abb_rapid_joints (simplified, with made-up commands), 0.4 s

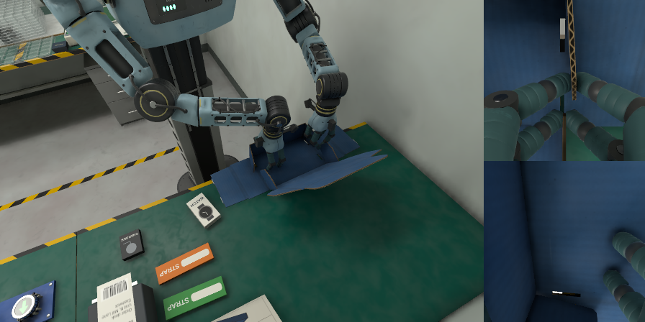R joints 31 -9 -68 60 33 -84 69, 337 95 23, -13 2 -99, 98 -15 -14, 78, tips 19 -48 132, 19 46 131, -19 42 131, -19 -46 132. L joints 7 37 -30 99 34 -84 -69, 405 257 49, 5 0 -100, 14 99 1, 0, tips 19 13 130, 19 -1 129, -19 -7 130, -19 7 131. Torso joints 844. Base. Camera 724 -239 659, -53 31 -79, 56 83 -5
T_ROB_R: MoveAbsJ [31.0,-9.3,-67.6,60.0,32.7,-84.5,69.5], v10, fine, tool0;
T_ROB_R: g_MoveTo 77.5;
T_ROB_R: Set_thumb [18.5,-47.7,131.5];
T_ROB_R: Set_index [18.6,46.0,130.8];
T_ROB_R: Set_middle [-18.6,42.5,131.2];
T_ROB_R: Set_ring [-18.6,-46.3,131.5];
T_ROB_L: MoveAbsJ [7.3,36.7,-29.6,98.9,34.2,-84.4,-69.2], v10, fine, tool0;
T_ROB_L: g_MoveTo 0.0;
T_ROB_L: Set_thumb [18.5,13.2,130.3];
T_ROB_L: Set_index [18.6,-0.6,128.6];
T_ROB_L: Set_middle [-18.6,-6.7,130.5];
T_ROB_L: Set_ring [-18.6,6.9,130.6];
Set_torso [843.6];
Set_base [0.0,0.0,0.0];

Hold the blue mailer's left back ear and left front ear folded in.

T_ROB_R: MoveAbsJ [31.4,-10.4,-66.8,56.1,34.3,-83.4,67.0], v40, fine, tool0;
T_ROB_R: g_MoveTo 61.5;
T_ROB_R: Set_thumb [18.5,-43.2,131.1];
T_ROB_R: Set_index [18.6,39.3,130.7];
T_ROB_R: Set_middle [-18.6,38.8,130.9];
T_ROB_R: Set_ring [-18.6,-40.0,131.2];
T_ROB_L: MoveAbsJ [-7.7,38.4,-27.4,104.1,21.4,-61.1,-64.3], v150, fine, tool0;
T_ROB_L: Set_thumb [18.7,2.2,126.1];
T_ROB_L: Set_index [18.6,10.6,122.2];
T_ROB_L: Set_middle [-18.6,9.3,122.1];
T_ROB_L: Set_ring [-18.6,-10.3,121.6];
Set_torso [842.1];
Set_base [0.0,0.1,0.0];
